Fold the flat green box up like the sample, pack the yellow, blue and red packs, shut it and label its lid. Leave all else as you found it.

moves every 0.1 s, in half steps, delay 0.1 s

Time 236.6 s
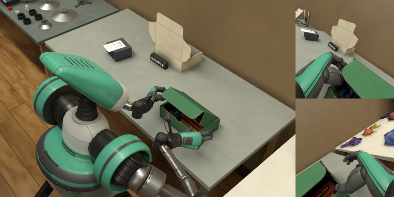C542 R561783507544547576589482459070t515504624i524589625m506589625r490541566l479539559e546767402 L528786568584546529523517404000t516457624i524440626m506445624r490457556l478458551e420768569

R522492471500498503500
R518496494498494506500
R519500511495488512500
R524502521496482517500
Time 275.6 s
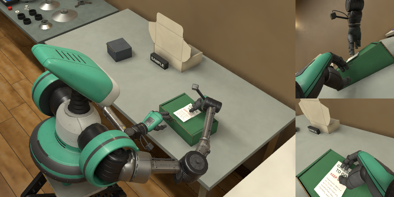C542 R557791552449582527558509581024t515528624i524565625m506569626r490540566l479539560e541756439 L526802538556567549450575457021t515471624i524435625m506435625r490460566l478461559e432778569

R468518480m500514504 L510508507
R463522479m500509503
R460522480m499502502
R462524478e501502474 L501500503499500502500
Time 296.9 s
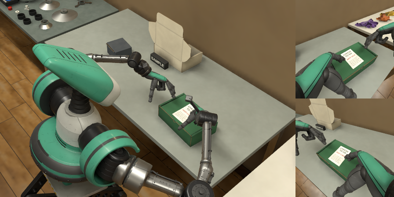C542 R544781522448581526557511581096t515488623i524606624m507606625r490540566l479539560e541750406 L522779555510584446405492470096t515512623i524396625m507394625r490460566l478461559e410749589

R478532531 L528540459492510504500e541518494
R481526524 L523536463
R485522519 L518532471497500501500
R492520509 L510526485
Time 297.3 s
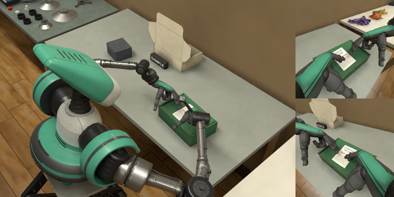C542 R540787527448581526557511581096t515488623i524606624m507606625r490540566l479539560e541753411 L527787547506582442404489475096t515512623i524396625m507394625r490460566l478461559e418753587

R498520503 L503522495
R500520500 L500520500501500498500
R497518498 L497518498
R490500493 L490498493
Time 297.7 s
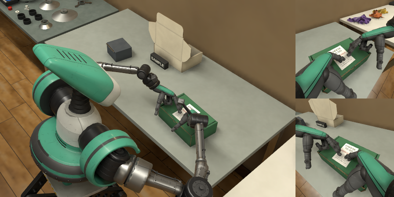C542 R540791528448581526557510581096t515488623i524606624m507606625r490540566l479539560e541755411 L527792546507582442404490475096t515512623i524396625m507394625r490460566l478461559e418755587

R480486486m499500500 L480484486m499500500
R475486483 L476486486m499500500
R475498483 L475500483
R484514489 L484514489
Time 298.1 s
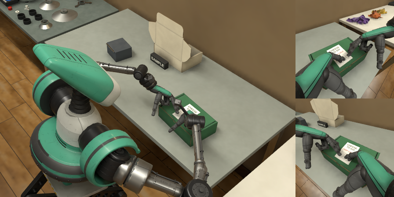C542 R535789525448581526558511581096t515488623i524606624m506606625r490540566l479539560e540754407 L523790543507582443404490474096t515512623i524396625m506394625r490460566l478461559e414754587

R493520495 L493520495
R498514499 L498514499
hold
hold
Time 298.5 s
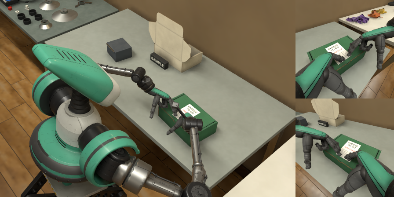C542 R534791524449582527558510581096t515488623i524606624m507607625r490540566l479539560e539755406 L522792542507582443404491474096t515512623i524396625m507393625r490460566l478461559e413754587

hold
Rm498500501
Lm498500501
hold
hold
Rm497500501
hold
Lm497500500
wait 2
R501498498 L498496503
R505482493 L495480507
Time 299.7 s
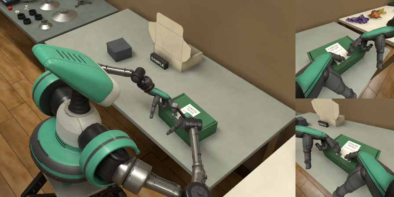C542 R534791524449582527558510581096t515488623i524606624m506607626r490540566l479539560e539755406 L521792542507582443404491475096t515512623i524396625m506393625r490460566l478461559e413754587

R513460485 L490460518m498501501
R517444473m501500500 L479444527m501500500
R524438458 L468438536m502500500
R529438447m502500499e492462455 L461438546e458462508
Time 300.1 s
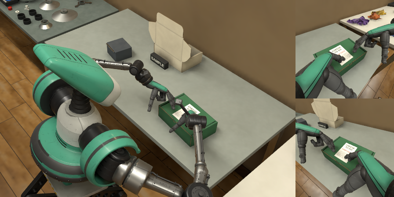C542 R538780518448582526558511581096t515488623i524606624m505607626r490540566l479539560e539750401 L517781548507582443404490474096t515512623i524396625m505394625r490460566l478461559e408750589

R535444439 L455444554
R538448434 L452448559
R539454430 L449454560
R540456428 L448456561
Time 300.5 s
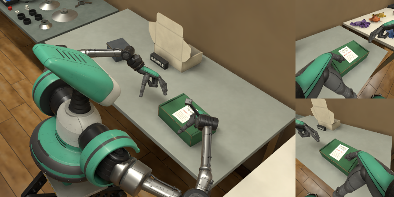C542 R546769504448582526557511581096t515488623i524606624m507606625r490540566l479539560e536743390 L507770561507582443404490474096t515512623i524396625m506394625r490460566l478461559e397742589

R539460430 L449462560
R536466435 L451466556
R529474447 L461474546
R523480460 L472482534
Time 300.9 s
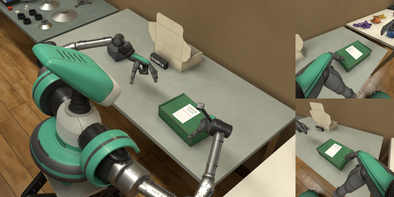C542 R553762490448582526557510581096t515488623i524606624m507606625r490540566l479539560e531738382 L496762572507582443404490474096t515512623i524396625m506394625r490460566l478461559e387737587

R513488477 L484488520
R504496491
R501500498
L500500500
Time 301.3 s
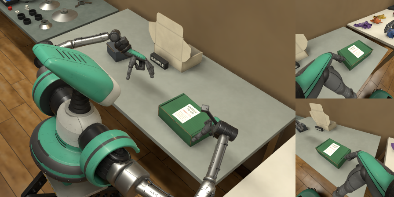C542 R555760487448582526557511581096t515488623i524606624m507606625r490540566l479539560e530737380 L494761575506582443404490474096t515512623i524396625m506394625r490460566l478461559e386737586

L500500500
hold
hold
hold
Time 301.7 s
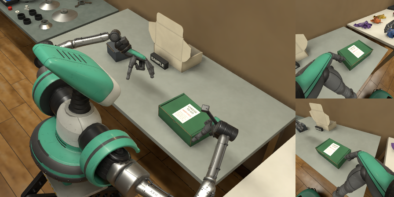C542 R555760487448582526557511581096t515488623i524606624m507606625r490540566l479539560e530737380 L494761575506582443404490474096t515512623i524396625m506394625r490460566l478461559e386737586

hold
hold
